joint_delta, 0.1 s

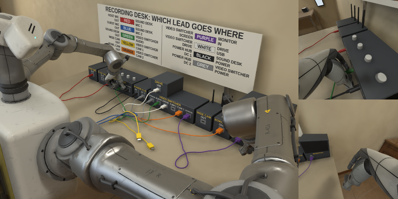R joints 124 119 -120 122 -105 55 -100, 500 -444 1092, 27 33 -91, 77 -64 0, 10, tips 17 32 122, 18 69 124, 7 47 80, -11 43 71. L joints 87 54 -115 48 -84 54 -64, 803 462 895, 36 -23 -90, 2 -97 26, 5, tips 17 -36 122, 18 -66 123, 7 -49 68, -11 -46 61. Torso joints 700. Base. Camera -210 -691 1609, 65 60 -45, 68 -73 0

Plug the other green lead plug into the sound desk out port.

R500500500500500500500499t500500500m500500500r500500500 L501502499504499500502501t500500500i500501500m500501501r500501500 B500500500
